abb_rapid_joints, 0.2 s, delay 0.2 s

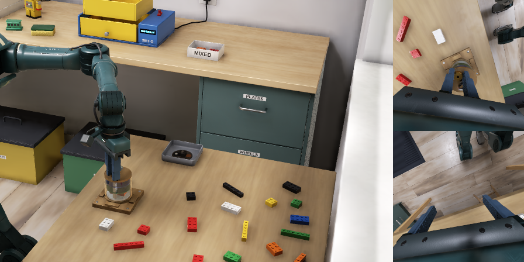R joints 97 64 -83 129 -79 99 -115, 341 -239 165, 0 0 -100, 0 100 0, 110. L joints 93 28 -92 80 -88 89 -67, 534 132 104, 0 0 -100, -88 48 0, 20. Torso joints 278. Base. Camera 1274 -1007 946, -36 81 -46, 90 43 5
T_ROB_R: MoveAbsJ [97.2,64.4,-82.8,128.8,-79.0,98.6,-114.5], vmax, fine, tool0;
T_ROB_R: g_MoveTo 110.0;
T_ROB_L: MoveAbsJ [92.7,27.7,-92.5,79.9,-87.7,89.3,-66.6], vmax, fine, tool0;
T_ROB_L: g_MoveTo 20.4;
Set_torso [278.3];
Set_base [0.0,0.0,0.0];

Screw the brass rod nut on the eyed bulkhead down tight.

T_ROB_R: MoveAbsJ [97.2,64.4,-82.9,128.8,-79.0,98.6,-114.6], vmax, fine, tool0;
T_ROB_L: MoveAbsJ [92.4,27.7,-92.2,79.7,-87.7,89.6,-79.6], vmax, fine, tool0;
T_ROB_L: g_MoveTo 0.0;
Set_base [0.0,0.1,0.0];
